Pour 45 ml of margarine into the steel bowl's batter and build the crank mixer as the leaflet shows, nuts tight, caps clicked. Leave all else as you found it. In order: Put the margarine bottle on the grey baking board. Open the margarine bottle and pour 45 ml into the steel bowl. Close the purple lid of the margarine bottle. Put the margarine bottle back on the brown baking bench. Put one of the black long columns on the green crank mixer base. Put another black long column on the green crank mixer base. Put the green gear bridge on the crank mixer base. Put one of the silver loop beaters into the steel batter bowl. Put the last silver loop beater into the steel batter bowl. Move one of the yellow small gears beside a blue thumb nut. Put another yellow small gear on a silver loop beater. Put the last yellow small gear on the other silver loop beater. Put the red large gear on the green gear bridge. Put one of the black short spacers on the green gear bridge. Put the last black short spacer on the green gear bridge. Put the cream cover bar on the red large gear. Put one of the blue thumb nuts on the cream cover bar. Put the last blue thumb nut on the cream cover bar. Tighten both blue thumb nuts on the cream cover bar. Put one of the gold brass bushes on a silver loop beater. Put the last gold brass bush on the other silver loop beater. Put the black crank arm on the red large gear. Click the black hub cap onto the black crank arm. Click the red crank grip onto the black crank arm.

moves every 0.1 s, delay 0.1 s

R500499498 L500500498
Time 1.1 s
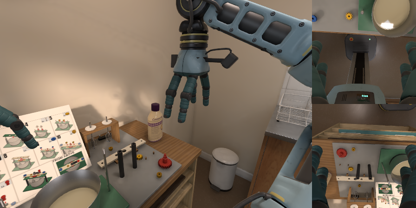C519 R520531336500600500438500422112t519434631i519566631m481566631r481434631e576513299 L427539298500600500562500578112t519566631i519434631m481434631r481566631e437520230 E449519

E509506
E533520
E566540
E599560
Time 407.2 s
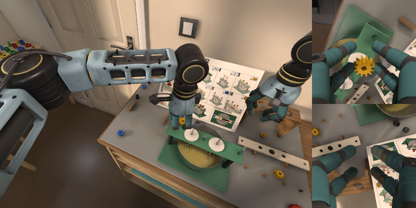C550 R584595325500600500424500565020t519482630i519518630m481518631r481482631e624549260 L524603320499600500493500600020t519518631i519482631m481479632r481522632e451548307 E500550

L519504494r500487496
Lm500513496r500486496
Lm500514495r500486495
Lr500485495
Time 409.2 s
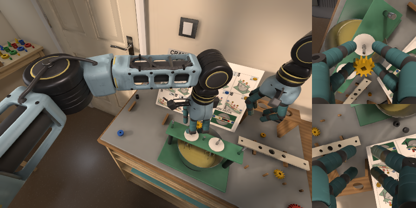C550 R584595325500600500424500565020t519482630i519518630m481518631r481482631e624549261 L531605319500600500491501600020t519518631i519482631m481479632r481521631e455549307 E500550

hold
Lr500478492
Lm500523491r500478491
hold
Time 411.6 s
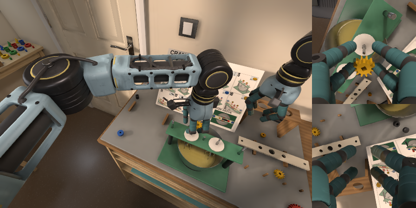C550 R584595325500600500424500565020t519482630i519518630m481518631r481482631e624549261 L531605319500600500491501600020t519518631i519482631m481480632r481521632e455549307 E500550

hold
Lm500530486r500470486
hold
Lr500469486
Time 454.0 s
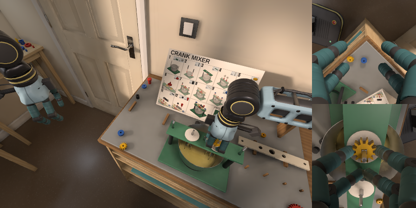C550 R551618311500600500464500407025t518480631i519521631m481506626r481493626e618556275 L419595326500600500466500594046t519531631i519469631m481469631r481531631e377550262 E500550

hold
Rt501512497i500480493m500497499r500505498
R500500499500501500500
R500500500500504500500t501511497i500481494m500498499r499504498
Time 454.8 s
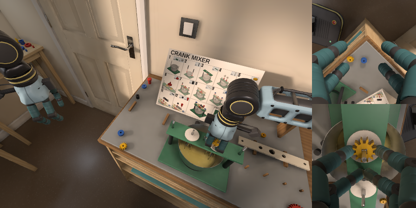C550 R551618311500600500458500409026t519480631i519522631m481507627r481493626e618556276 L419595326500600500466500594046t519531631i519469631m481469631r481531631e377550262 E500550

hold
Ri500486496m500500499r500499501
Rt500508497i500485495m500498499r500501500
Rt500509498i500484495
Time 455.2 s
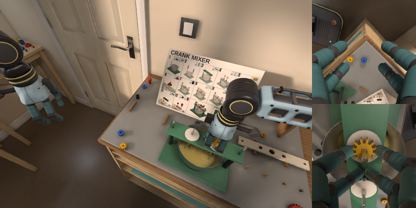C550 R551618312500600500458500409026t519480631i519522631m481509628r481492627e618556276 L419595326500600500466500594046t519531631i519469631m481469631r481531631e377550262 E500550

Rt500510497i500483494m500497499r500503499
Rt500513496i500479492m500494497r500506497
Rt500512496r500505497
Ri500481493m500497498r500502498
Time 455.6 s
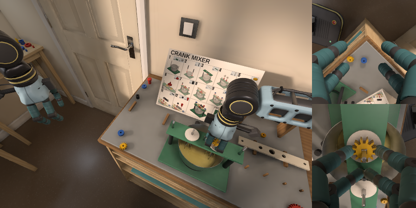C550 R551618312500600500458500409025t519480631i519521631m481506626r481494626e618556276 L419595326500600500466500594046t519531631i519469631m481469631r481531631e377550262 E500550

Rt500511497i500482494m500500501r500499500
Rm500500501r500500501
Rt500512496i500480492m500498499r500502499
Ri500480493
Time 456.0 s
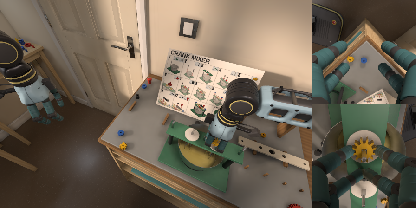C550 R551618312500600500458500409026t518480631i519521631m481506627r481493627e618556276 L419595326500600500466500594046t519531631i519469631m481469631r481531631e377550262 E500550

Rt500511497i500482494m500499499r500501500
Rt500510497
Rt500511497r500501500
hold
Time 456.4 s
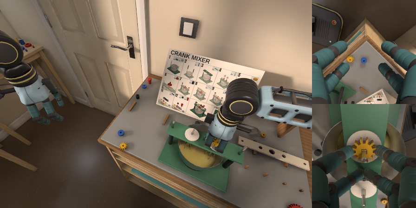C550 R551618312500600500458500409025t518480631i519521631m481506626r481494627e618556276 L419595326500600500466500594046t519531631i519469631m481469631r481531631e377550262 E500550

hold
hold
Rt500510497i500483494m500501500r499500500
hold
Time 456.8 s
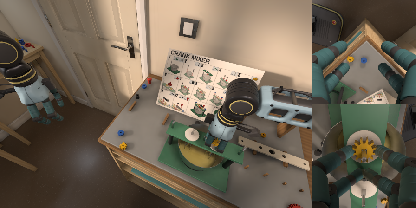C550 R551618312500600500458500409026t518480631i519521631m481506626r481494627e618556276 L419595326500600500466500594046t519531631i519469631m481469631r481531631e377550262 E500550

Rr500499500
Rm500498500r500501500
Rt501511497i500481494m500497499r500502499
Rt501512496i499480493m500496498r500504498
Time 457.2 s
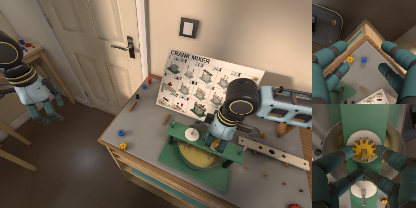C550 R551618312500600500458500409026t518480631i519521631m481507627r481493627e618556276 L419595326500600500466500594046t519531631i519469631m481469631r481531631e377550262 E500550

Rm500497499
Rt500511496i499481493m500499499r500502499
Rt500511497
hold
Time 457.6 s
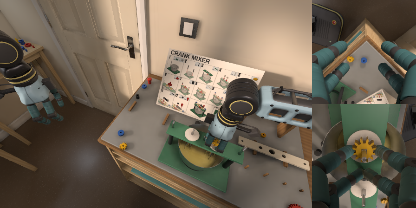C550 R551618312500600500458500409025t519480631i519521631m481506626r481494626e618556276 L419595326500600500466500594046t519531631i519469631m481469631r481531631e377550262 E500550

R501500499t500513496i499478492m500495498r500504498
hold
Rm500496499
Ri499479492m500498499r500503499
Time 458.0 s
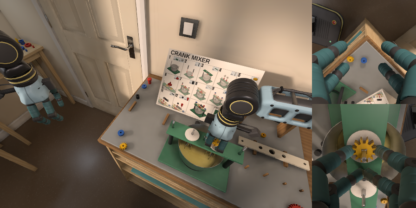C550 R551618312500600500458500409025t519480631i519521631m481505626r481494626e618556276 L419595326500600500466500594046t519531631i519469631m481469631r481531631e377550262 E500550

hold
Rt500512496i499481493m499500500r500501500
Rt500511497i499482494m500501501
Rr499500500
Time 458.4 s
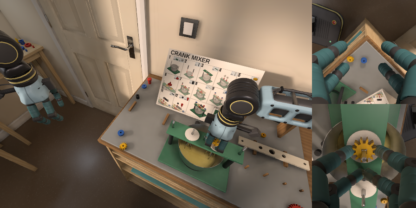C550 R551618312500600500458500409025t519480631i519521631m481506626r481494627e618556276 L419595326500600500466500594046t519531631i519469631m481469631r481531631e377550262 E500550

Ri499483494
Rt500510497r500499500
Rt500509497i499485495m500501500r500498501
Rm500502501r500498501
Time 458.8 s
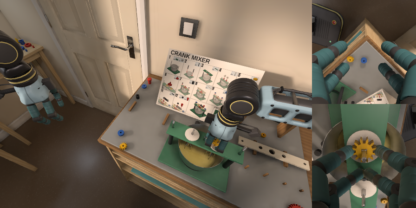C550 R551618312500600500458500409026t519480631i519521631m481507627r481493627e618556276 L419595326500600500466500594046t519531631i519469631m481469631r481531631e377550262 E500550

Ri499485495m500501500
Rt500511497i499482494m500497498r500503498
Rt500512496i499480493m500495497r500506497
Rt500513496i499479492m500494497r500506497
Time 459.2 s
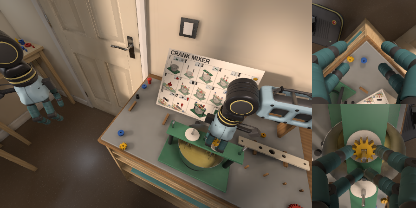C550 R551618312500600500458500409026t519480631i519521631m481507627r481493627e618556276 L419595326500600500466500594046t519531631i519469631m481469631r481531631e377550262 E500550

Rt500514495i499478491
Ri499477491
Ri499478492m500497499
hold
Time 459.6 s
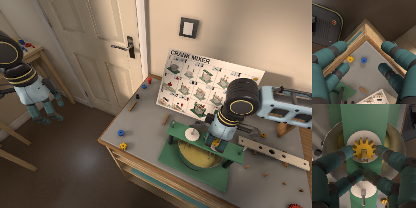C550 R551618312500600500458500409025t518480631i519521631m481505626r481494626e618556276 L419595326500600500466500594046t519531631i519469631m481469631r481531631e377550262 E500550

hold
hold
Rt501513496i499479492m500498499r500502499
hold
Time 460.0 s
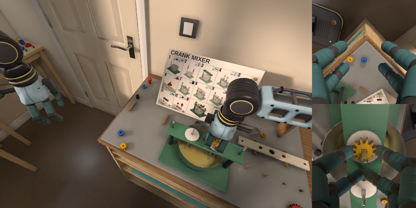C550 R551618312500600500458500409025t518480631i519521631m481505626r481494626e618556276 L419595326500600500466500594046t519531631i519469631m481469631r481531631e377550262 E500550

hold
hold
hold
Rt500512496i499480492m500499499r500501499
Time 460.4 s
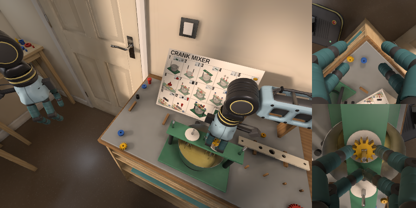C550 R551618312500600500458500409025t519480631i519521631m481505626r481494626e618556276 L419595326500600500466500594046t519531631i519469631m481469631r481531631e377550262 E500550

hold
hold
Rt500515495i499477490m500496498r500504498
Rt500516494i499474489m500494497r500506497
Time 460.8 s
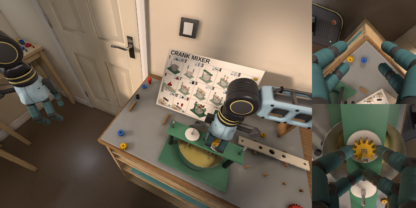C550 R551618312500600500458500409025t519480631i519521631m481505626r481494626e618556276 L419595326500600500466500594046t519531631i519469631m481469631r481531631e377550262 E500550

Ri499474489
Ri499475489m500495498r500506498
Ri499475489
hold
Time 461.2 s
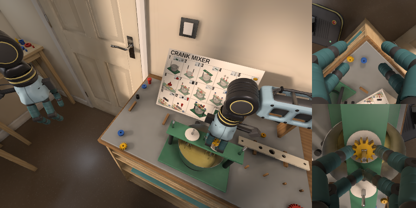C550 R551618311500600500458500409025t519480631i519521631m481505626r481495626e618556276 L419595326500600500466500594046t519531631i519469631m481469631r481531631e377550262 E500550

hold
Rt500515495i499476490m500496498r500504498
Rt500514496i499477491m500497499r500502499
Ri499478491m500498499r500501499
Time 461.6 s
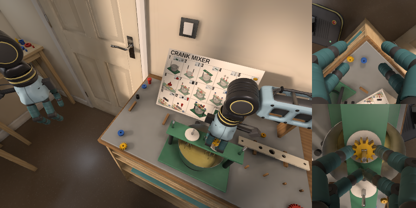C550 R551618312500600500458500409025t518480631i519521631m481505626r481495626e618556276 L419595326500600500466500594046t519531631i519469631m481469631r481531631e377550262 E500550

Rt501513496i499479492m500499500
Rt501512496i499481493m500501500r500499500
Rt500511497i499482494m500502501r500498501
Ri499483494
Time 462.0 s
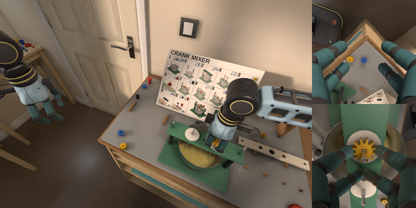C550 R551618312500600500458500409025t519480631i519521631m481506626r481493626e618556276 L419595326500600500466500594046t519531631i519469631m481469631r481531631e377550262 E500550

Rt500512496i499481493m500499500r500501500
Ri499481493m500498499r500503499
hold
Ri499481493r500501499
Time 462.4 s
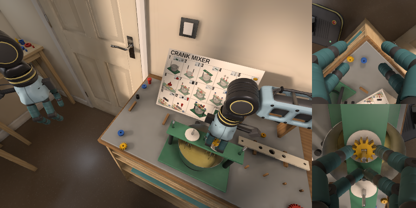C550 R551618312500600500458500409025t519480631i519521631m481507627r481493627e618556276 L419595326500600500466500594046t519531631i519469631m481469631r481531631e377550262 E500550

hold
hold
hold
Rt500513496i499480492m500497499r500503499
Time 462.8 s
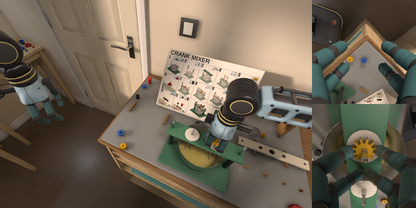C550 R551618312500600500458500409025t519480631i519521631m481506627r481493627e618556276 L419595326500600500466500594046t519531631i519469631m481469631r481531631e377550262 E500550

Ri499479492
Ri499479492
Rt500512496i499480492m500499499r500501500
Ri499481493
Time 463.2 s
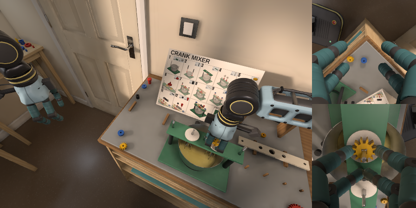C550 R551618312500600500458500409025t519480631i519521631m481506627r481493627e618556276 L419595326500600500466500594046t519531631i519469631m481469631r481531631e377550262 E500550

Rt500511496i499482493m500501500r500500501
Ri499481493
Rt500512496i499481493m500499500r500501499
Rt500513496i499479492m500496499r500504498
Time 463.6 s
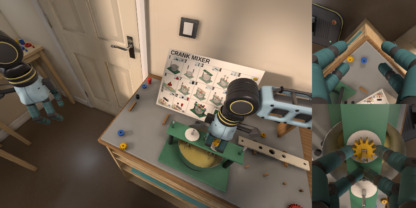C550 R551618311500600500458500409025t519480631i519521631m481507627r481493628e618556276 L419595326500600500466500594046t519531631i519469631m481469631r481531631e377550262 E500550

Rt500514495i499478491m500495498r500505497
Ri499477491
Ri499478492m500498499r500502499
Rt500513496i499479492
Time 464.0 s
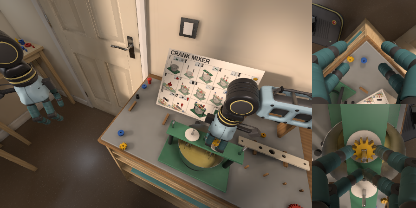C550 R551618311500600500458500409025t519480631i519521631m481505626r481494626e618556276 L419595326500600500466500594046t519531631i519469631m481469631r481531631e377550262 E500550

hold
hold
hold
Ri499480492m500499500r499500500
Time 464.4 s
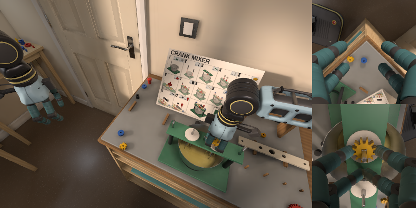C550 R551618312500600500458500409025t518480631i519521631m481505626r481494626e618556276 L419595326500600500466500594046t519531631i519469631m481469631r481531631e377550262 E500550

Rt501512496i499480492
Ri499480492
Ri499480492
Ri499480492
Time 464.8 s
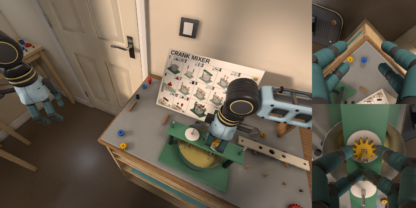C550 R551618312500600500458500409025t519480631i519521631m481506627r481493627e618556276 L419595326500600500466500594046t519531631i519469631m481469631r481531631e377550262 E500550

hold
hold
hold
hold
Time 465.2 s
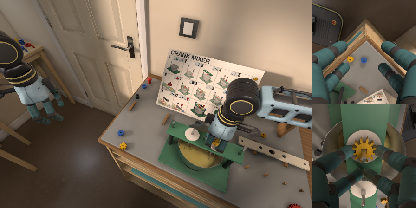C550 R551618312500600500458500409025t519480631i519521631m481506627r481493627e618556276 L419595326500600500466500594046t519531631i519469631m481469631r481531631e377550262 E500550

hold
hold
hold
hold
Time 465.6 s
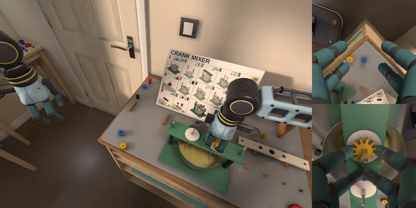C550 R551618312500600500458500409025t519480631i519521631m481506627r481493627e618556276 L419595326500600500466500594046t519531631i519469631m481469631r481531631e377550262 E500550

hold
hold
hold
hold
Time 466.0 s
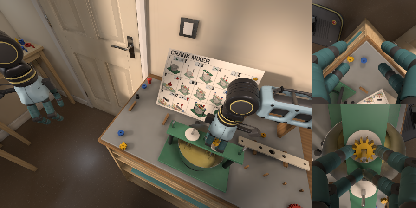C550 R551618312500600500458500409025t519480631i519521631m481506627r481493627e618556276 L419595326500600500466500594046t519531631i519469631m481469631r481531631e377550262 E500550

hold
hold
hold
hold
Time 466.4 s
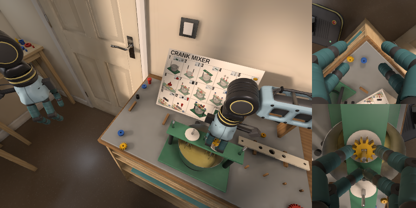C550 R551618312500600500458500409025t519480631i519521631m481506627r481493627e618556276 L419595326500600500466500594046t519531631i519469631m481469631r481531631e377550262 E500550

hold
Ri499480492m500498498r500502499
hold
hold
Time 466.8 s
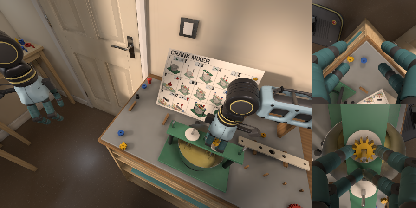C550 R551618312500600500458500409025t519480631i519521631m481506627r481493627e618556276 L419595326500600500466500594046t519531631i519469631m481469631r481531631e377550262 E500550

Rt500514495i499478491m500496498r500504498
Rt500516494i499475489m500494497r500506497
Rt500517494i499473489m500493497r500507497
Ri499473488
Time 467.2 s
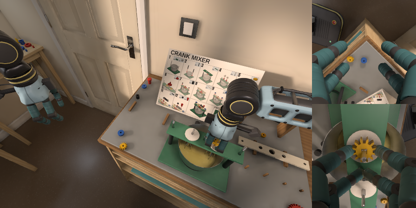C550 R551618311500600500458500409025t519480631i519521631m481505626r481494626e618556276 L419595326500600500466500594046t519531631i519469631m481469631r481531631e377550262 E500550

Ri499474488
Rt500516494i499475489m500495498r500505498
Rt500515495i499476490m500497498r500503498
Rt500514496i499477491m500498499r500503499
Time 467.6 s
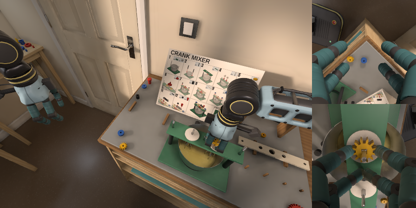C550 R551618312500600500458500409025t519480631i519521631m481505626r481494626e618556276 L419595326500600500466500594046t519531631i519469631m481469631r481531631e377550262 E500550

Ri499478491r500502499
Ri499478491
Rt500513496i499479492m500499500r500501500
Rt500512496i499481493m500501501r500499501
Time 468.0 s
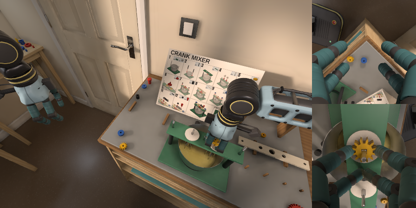C550 R551618312500600500458500409025t519480631i519521631m481505626r481494627e618556276 L419595326500600500466500594046t519531631i519469631m481469631r481531631e377550262 E500550

Rt500511496i499482493m500502501r500498501
Rt500510497i499483494m500503501r500498501
Ri499484494r500498500
Rt500511496i499482493m500499499r500502499
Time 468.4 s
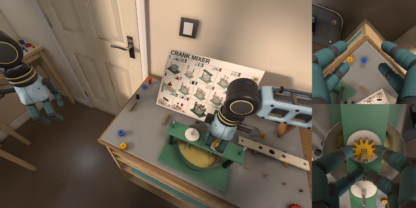C550 R551618312500600500458500409026t519480631i519521631m481508627r481492628e618556276 L419595326500600500466500594046t519531631i519469631m481469631r481531631e377550262 E500550

Rt500514495i499479492m500494497r500507496
Rt500515494i499476490m500491495r500509495
Rt500517494i499474488m500491495r500509495
Ri499473488
